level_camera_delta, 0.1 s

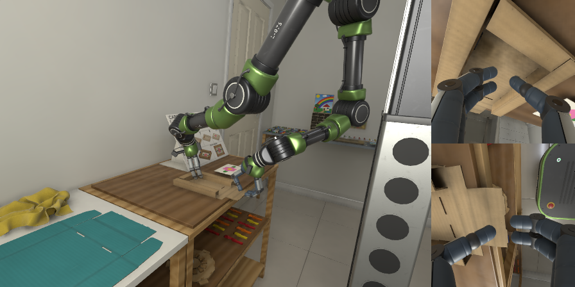R 131 388 884, -22 97 13, 83 26 -49, 17, tips 0 -18 129, 12 17 131, -12 17 131. L -52 359 993, 31 95 -2, 3 1 100, 16, tips 0 17 145, 12 -16 147, -12 -16 146. Base. Camera 1195, 1 22 98, 100 -6 0

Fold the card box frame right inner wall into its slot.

R497516502509500515501t500499500i500501500m500501500 L500529500500500500501t500500500i500500500m500500500
